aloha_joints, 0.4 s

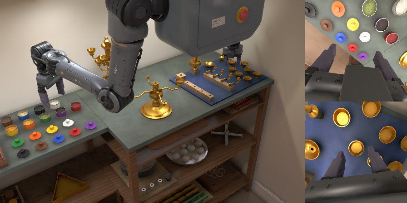R joints 69 72 -121 92 -35 -22 -15, 356 -543 68, 13 -21 -97, -85 -53 0, 56. L joints 10 3 21 97 -3 -107 16, 459 400 169, 0 0 -100, 57 -82 0, 94. Torso joints 656. Base. Camera -722 682 898, 70 -45 -56, -56 -82 -3
[0.178, 0.048, 0.373, 1.686, -0.054, -1.870, 0.283, 1.00, 1.209, 1.261, -2.113, 1.598, -0.617, -0.377, -0.267, 0.59, 0.656, 0.000, 0.000, 0.000]

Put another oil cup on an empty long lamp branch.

[0.179, 0.048, 0.372, 1.686, -0.054, -1.871, 0.283, 1.00, 1.198, 1.251, -2.115, 1.575, -0.599, -0.366, -0.274, 0.59, 0.656, 0.000, 0.000, 0.000]
